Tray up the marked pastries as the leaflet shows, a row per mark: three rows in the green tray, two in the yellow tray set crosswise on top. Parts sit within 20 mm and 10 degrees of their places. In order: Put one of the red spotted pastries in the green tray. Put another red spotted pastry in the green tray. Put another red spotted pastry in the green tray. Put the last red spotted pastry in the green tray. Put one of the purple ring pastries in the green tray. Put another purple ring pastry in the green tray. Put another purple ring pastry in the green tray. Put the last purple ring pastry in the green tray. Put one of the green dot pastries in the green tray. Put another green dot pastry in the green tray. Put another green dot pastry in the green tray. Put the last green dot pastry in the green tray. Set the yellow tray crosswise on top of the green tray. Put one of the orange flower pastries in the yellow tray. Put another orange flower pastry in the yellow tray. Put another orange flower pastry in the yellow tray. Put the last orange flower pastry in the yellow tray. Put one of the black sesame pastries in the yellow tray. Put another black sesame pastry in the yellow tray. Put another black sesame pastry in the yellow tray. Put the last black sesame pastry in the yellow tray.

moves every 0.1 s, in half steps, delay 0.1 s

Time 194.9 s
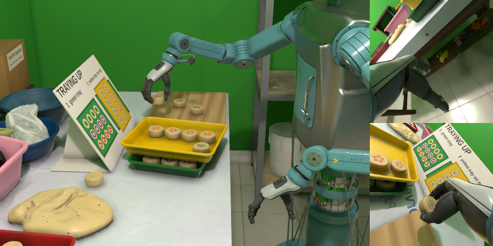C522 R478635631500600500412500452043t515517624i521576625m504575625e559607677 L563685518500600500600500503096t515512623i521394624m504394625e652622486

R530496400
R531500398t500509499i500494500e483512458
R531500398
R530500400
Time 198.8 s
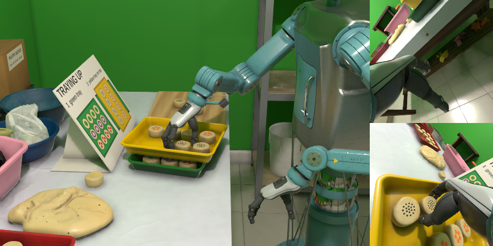C522 R499649561500600500412500452064t515507625i521586625m504587625e555618635 L563685518500600500600500503096t515512623i521394624m504394625e652622486

hold
R500488500
R500462500e485484501
R502440513500502500500e480478510
R504426537500508500500
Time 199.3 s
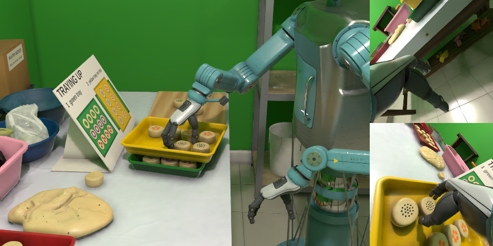C522 R499643561500600500412500452064t515507625i521586625m504587625e552615636 L563685518500600500600500503096t515512623i521394624m504394625e652622486

R508436564500512500500
R512460589500512500500
R515484603501514498500
R515494609501516498500
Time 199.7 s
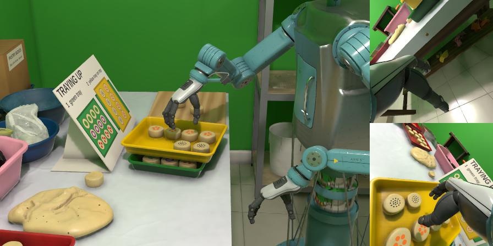C522 R502632579499600499408499461064t515507625i521586625m504587625e553616648 L563685518500600500600500503096t515512623i521394624m504394625e652622486

R515500609501516498500
R515502609503516499500
R513502610502518501500
R514502608500518500500e542496582
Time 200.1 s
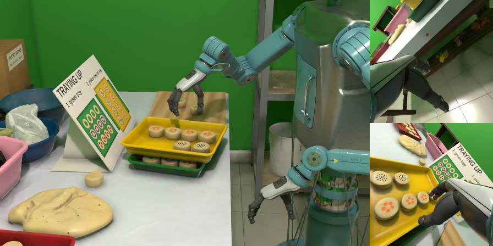C522 R505632602499600500404499473064t515507625i521586625m504587625e561618665 L563685518500600500600500503096t515512623i521394624m504394625e652622486

R515500609501518498500
R515500609501518498500
R514502606501518498500
R514502606500518500500
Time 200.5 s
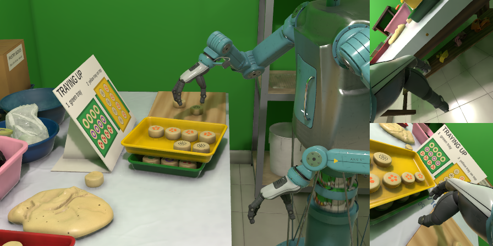C522 R508632623500600499401500484064t515507625i521586625m504587625e572615682 L563685518500600500600500503096t515512623i521394624m504394625e652622486

R514506606502516501500
R516512607503516499500
R515524603501516498500
R513538598500516500500
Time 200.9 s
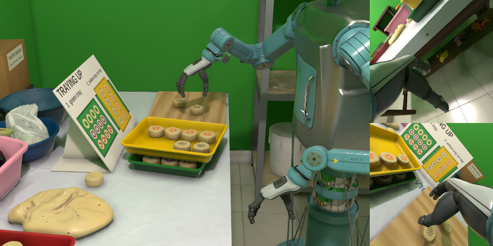C522 R511634646500600500400500496064t515507625i521586625m504587625e587609697 L563685518500600500600500503096t515512623i521394624m504394625e652622486

R510552582500514500500
R508562556500510500500
R504558531502508501500
R502542513502504501500
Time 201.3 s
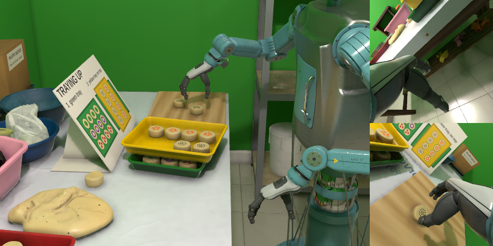C522 R513645661500600500400500505064t515507625i521586625m504587625e597607701 L563685518500600500600500503096t515512623i521394624m504394625e652622486

R501524503
hold
R500502500
hold
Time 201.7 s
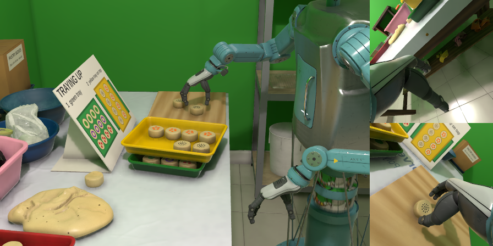C522 R513650662500600500400500506064t515507625i521586625m504587625e598608701 L563685518500600500600500503096t515512623i521394624m504394625e652622486

hold
R500522500t500498500i500503500m500502500
R500542500
R502538501i500502500
R500522500
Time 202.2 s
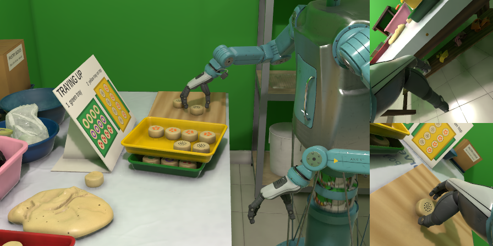C522 R513655662500600500400500506068t515506625i521589625m504588625e600610700 L563685518500600500600500503096t515512623i521394624m504394625e652622486

R500510500
hold
hold
hold
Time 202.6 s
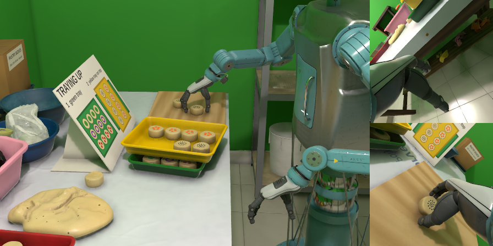C522 R513657662500600500400500506068t515505625i521589625m504588625e600611699 L563685518500600500600500503096t515512623i521394624m504394625e652622486

Rt500505500i500494500m500494500
Rt500510500i500489500m500489500
Rt500511500i500488500m500488500
Rt500510500i500488500m500488500
Rt500498500i500495500m500495500
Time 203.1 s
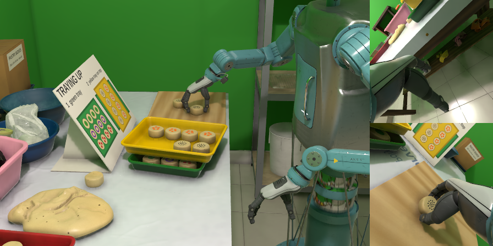C522 R513657662500600500400500506049t515513625i521577626m504577625e600611699 L563685518500600500600500503096t515512623i521394624m504394625e652622486

Rt500503500i500499500m500501500
Rt500509499i499499499m500502499
Rt500511498i499498499m500501499
R500488500t501511498i500493499m500496499e496490507
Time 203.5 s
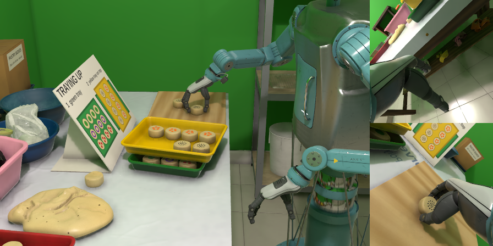C522 R513657662500600500400500506047t515516624i521578625m504578625e600611699 L563685518500600500600500503096t515512623i521394624m504394625e652622486

R501464498t501508499m501494499
R498438493500498500500i500492499
R495416484500492500500
R488414462500488500500t500508499
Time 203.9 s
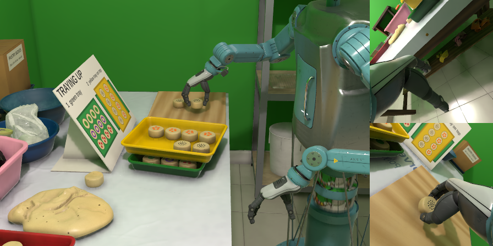C522 R513645660499600500400499504044t515516624i521575625m505575625e597606702 L563685518500600500600500503096t515512623i521394624m504394625e652622486

R481430438500486500500
R475454418500484500500
R471476405500484500500t500509499
R469492400498484499500
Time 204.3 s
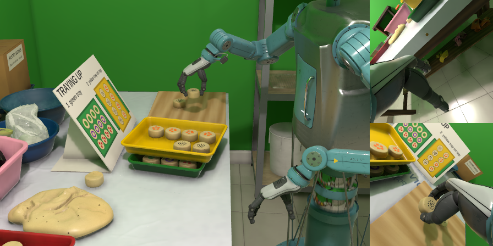C522 R507634641500600500400500491043t515517624i521574625m505575625e582611694 L563685518500600500600500503096t515512623i521394624m504394625e652622486

R469498399498484499500
R471500399500484500500i500494500m499496500
R471500399500482500500
R471500401500482500500
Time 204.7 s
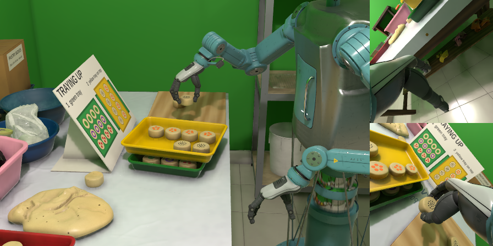C522 R501634620500600500402500479042t515517624i521574626m504574625e568615678 L563685518500600500600500503096t515512623i521394624m504394625e652622486

R471500401499482502500
R469500399499482502500
R469500399499484502500
R471498399498484499500
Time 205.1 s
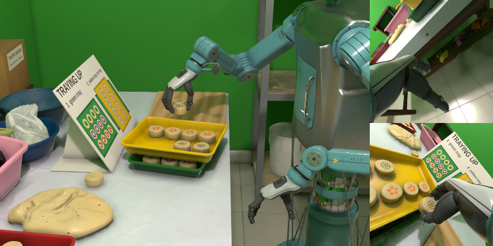C522 R494634598500600500406500467041t515517624i521573626m504574625e557616662 L563685518500600500600500503096t515512623i521394624m504394625e652622486

R471500401498484499500t501510499i500494499m500496499
R471502401499484502500
R471502401499486502500
R472504408499488502500
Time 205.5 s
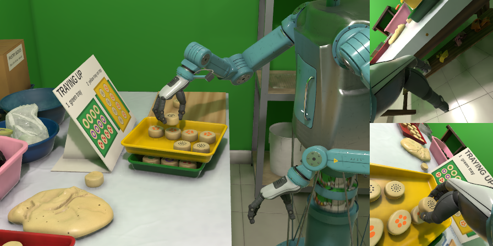C522 R489635579500600500410501457040t515518624i522573626m504573625e550612645 L563685518500600500600500503096t515512623i521394624m504394625e652622486

R476508422499490502500
R483512444499492502500
R491512465
R495510484
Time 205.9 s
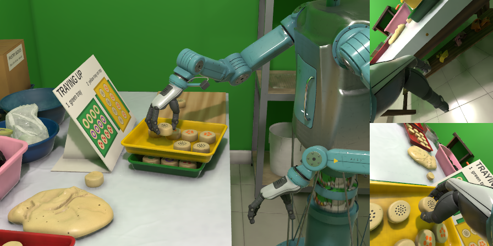C522 R485637566500600501412500452040t515518624i522573626m504573625e548609634 L563685518500600500600500503096t515512623i521394624m504394625e652622486

R498504495
hold
hold
R500532500
R500562500e513518505
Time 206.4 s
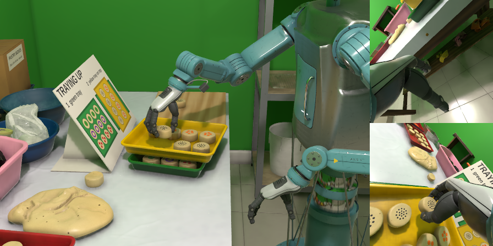C522 R484638565499600500412499452040t515518624i522573626m504573625e548610633 L563685518500600500600500503096t515512623i521394624m504394625e652622486

R502560501e511516504
R499534502
R500516500
hold
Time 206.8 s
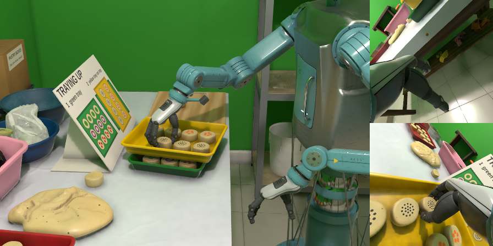C522 R485649565499600500412500452040t515518624i522573626m504573625e550612634 L563685518500600500600500503096t515512623i521394624m504394625e652622486

hold
hold
Rt500504500i500497500m500498500
Rt500499500i500499500m500499500
Ri500501500m500501500
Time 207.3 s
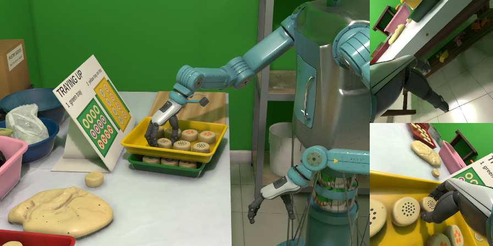C522 R485649565499600500412500452042t515517624i522573626m504573625e550612634 L563685518500600500600500503096t515512623i521394624m504394625e652622486

Rt500499500i500502500m500502500
Rt500499500i500503500m500503500
Rt500498500i500503500m500503500
Rt500492500i500509500m500509500
Rt500491500i500510500m500510500
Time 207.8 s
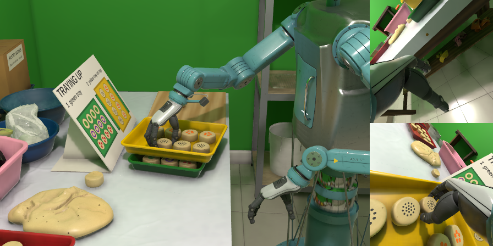C522 R485649565499600500412500452051t515513624i522579626m503579625e550612634 L563685518500600500600500503096t515512623i521394624m504394625e652622486

Rt500494500
hold
Rm501501500
hold
R500486500i499500500
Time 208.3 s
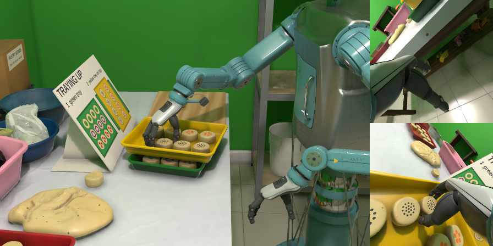C522 R485649565499600500412500452064t515507624i522586626m504586625e550612634 L563685518500600500600500503096t515512623i521394624m504394625e652622486

R500460500
R502438513500502500500
R503426539500504500500
R506436570500506500500
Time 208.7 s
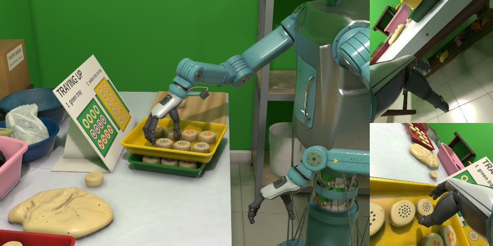C522 R485637569499600500411499454064t515507624i521586626m504586625e548609637 L563685517500600500600500503096t515512623i521394624m504394625e652622486

R510462594501508498500
R512486608501508498500
R510496611501508498500
R510500611501510498500
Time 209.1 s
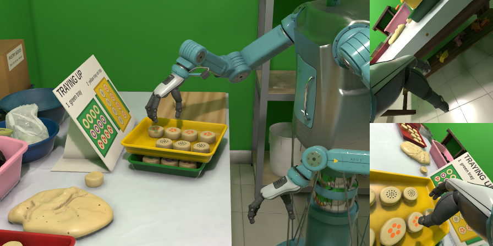C522 R487632588499600500409499458064t515507624i521586626m504586625e551612653 L563685518500600500600500503096t515512623i521394624m504394625e652622486

R510502611500510500500e532502585
R510502611500510500500
R510500611501510498500
R511500610501510498500
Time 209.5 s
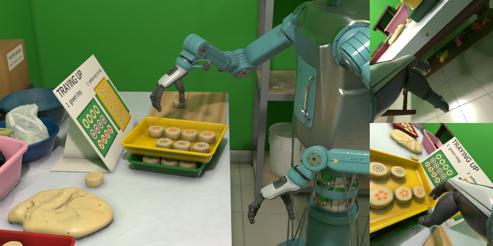C522 R489632612499600500406499465064t515507624i521586626m504586625e559612671 L563685518500600500600500503096t515512623i521394624m504394625e652622486

R511500610501510498500
R510500611500510500500
R510500611500508500500
R510502611501508498500
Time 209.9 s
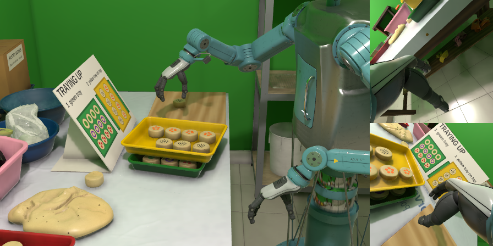C522 R492632638499600499404499472064t515507624i521586626m504586625e570609686 L563685518500600500600500503096t515512623i521394624m504394625e652622486

R510502611501510498500
R511506610500510500500
R511510610502510501500
R510522607502510501500
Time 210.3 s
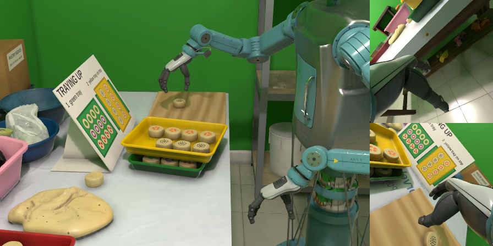C522 R494633659500600500402500478064t515507624i521586626m504586625e581604698 L563685518500600500600500503096t515512623i521394624m504394625e652622486

R510538601500508500500
R509552584500506500500
R507562560500506500500
R503560535
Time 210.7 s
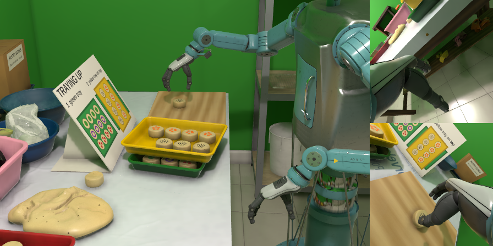C522 R496641679500600500401499484064t515507624i521586626m504586625e589602702 L563685518500600500600500503096t515512623i521394624m504394625e652622486

R502544513
R501524503502502501500
R500510500
hold
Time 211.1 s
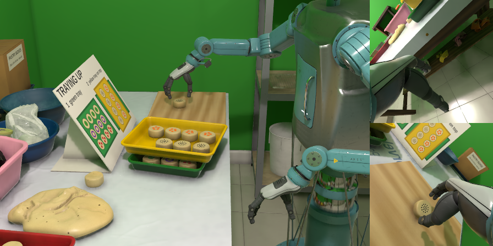C522 R496649682499600500401499486064t515507624i521586626m504586625e590604702 L563685518500600500600500503096t515512623i521394624m504394625e652622486

hold
hold
R500522500t500498500i500503500m500503500
R500544500
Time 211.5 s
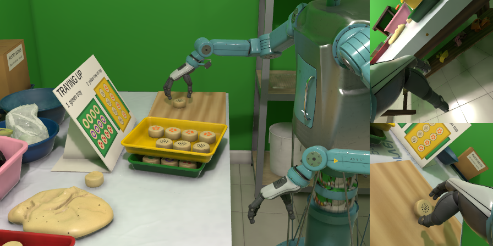C522 R496653682500600500401500486066t515506624i521588626m504587625e590605701 L563685518500600500600500503096t515512623i521394624m504394625e652622486

R500540500t500498500
R499520502500500500500
R500508500
hold
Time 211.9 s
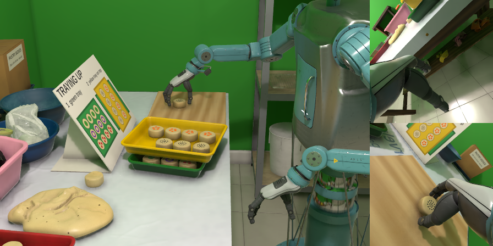C522 R496657682500600500401500485069t515505624i521589626m504589625e591607700 L563685518500600500600500503096t515512623i521394624m504394625e652622486

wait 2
Rt500505500i500497500m500494500
Rt500511500i500491500m500489500
Rt500512500i500490500m500488500
Rt500511500i500490500m500488500
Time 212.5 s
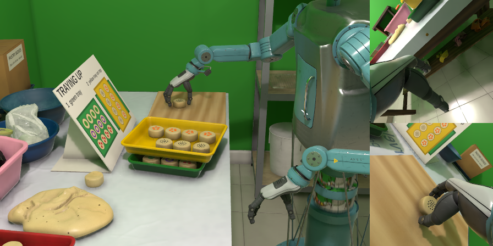C522 R496657682500600500401500485052t515514625i521581626m504579626e591607700 L563685518500600500600500503096t515512623i521394624m504394625e652622486

Rt500497500i500489500m500498500
Rt500500499i500499499
Rt500506499i500499499m500499499
Rt501513499i500499499m500497499
